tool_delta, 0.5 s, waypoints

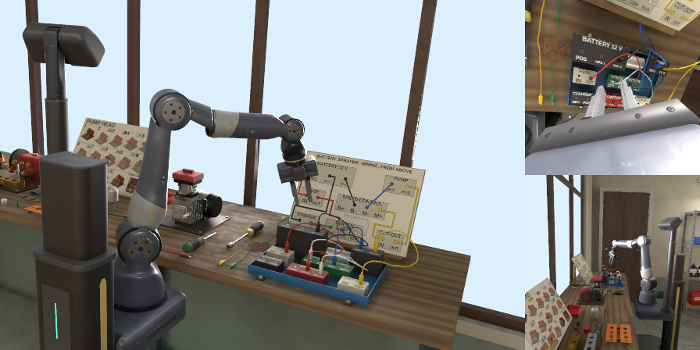R 153 459 1451, 27 95 13, 96 -28 6, 28. Base. Camera 674, 2 26 96, 100 -7 0

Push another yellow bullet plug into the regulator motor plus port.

R627471527479495418500 B500500500
